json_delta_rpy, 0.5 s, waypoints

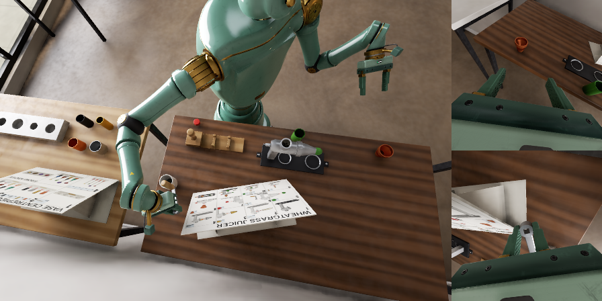R 382 -598 144, 32 15 -94, -26 -94 -24, 23. L 470 320 170, 74 -35 -57, -43 -90 -1, 80. Base. Camera 529 -419 949, -26 13 -96, 59 81 -5

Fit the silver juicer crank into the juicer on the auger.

{"right": {"position": {"x": 44.5, "y": 91.5, "z": 91.8}, "rotation": {"roll": 4.1, "pitch": -23.2, "yaw": 18.3}, "grip": 0.00}, "left": {"position": {"x": 0.3, "y": -0.1, "z": 0.0}, "rotation": {"roll": 0.2, "pitch": 0.0, "yaw": 0.1}}, "base": {"forward": -0.2, "left": -0.1, "turn_left": -0.1}}
